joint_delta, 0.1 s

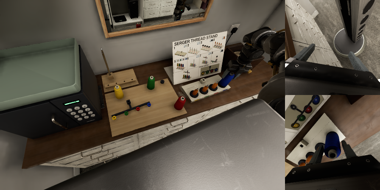R joints 82 66 -125 40 -58 28 -75, 397 -769 1012, 0 0 -100, -52 -85 0, 59. L joints -32 38 -7 124 -73 -20 134, 123 201 909, -9 -66 -75, -57 65 -51, 110. Torso joints 939. Base. Head -22 57. Camera 115 -26 1621, 50 -20 -84, -37 -93 0

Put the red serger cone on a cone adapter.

R579523492531437468473500 L500500500500500500499500 B500500500 E501500
